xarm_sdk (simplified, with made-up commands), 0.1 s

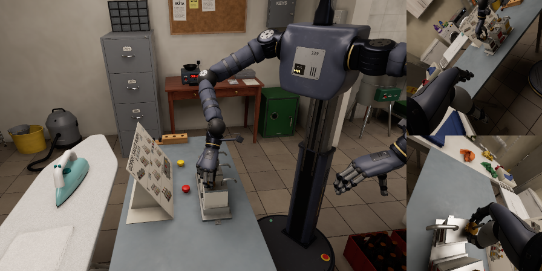R 556 -91 151, -1 0 -100, 89 46 -1, 26, tips 14 26 124, 24 66 125, 7 68 125, -10 40 61, -21 40 55. L 420 381 327, 0 0 -100, -57 82 0, 96, tips 15 12 123, 21 -106 124, 4 -106 125, -13 -107 122, -28 -104 102. Base. Camera 1128 551 807, -57 -68 -46, -76 65 -2
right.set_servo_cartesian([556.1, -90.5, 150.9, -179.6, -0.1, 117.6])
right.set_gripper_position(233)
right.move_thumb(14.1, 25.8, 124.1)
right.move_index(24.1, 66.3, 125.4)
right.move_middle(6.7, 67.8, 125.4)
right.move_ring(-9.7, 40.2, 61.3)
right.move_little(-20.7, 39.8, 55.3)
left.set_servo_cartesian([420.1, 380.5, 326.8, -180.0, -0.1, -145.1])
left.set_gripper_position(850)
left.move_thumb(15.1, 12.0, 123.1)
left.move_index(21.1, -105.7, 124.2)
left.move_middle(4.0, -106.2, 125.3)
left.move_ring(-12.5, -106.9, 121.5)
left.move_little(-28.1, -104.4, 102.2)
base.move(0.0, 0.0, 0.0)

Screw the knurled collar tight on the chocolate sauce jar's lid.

right.set_servo_cartesian([556.5, -90.6, 150.7, -179.6, 0.4, 93.1])
right.set_gripper_position(104)
right.move_thumb(17.1, 43.8, 119.1)
right.move_index(22.1, 57.3, 123.4)
right.move_middle(5.6, 58.7, 122.3)
right.move_ring(-9.7, 40.2, 58.3)
right.move_little(-20.8, 39.5, 53.9)
left.set_servo_cartesian([419.7, 380.5, 326.9, -180.0, -0.1, -145.1])
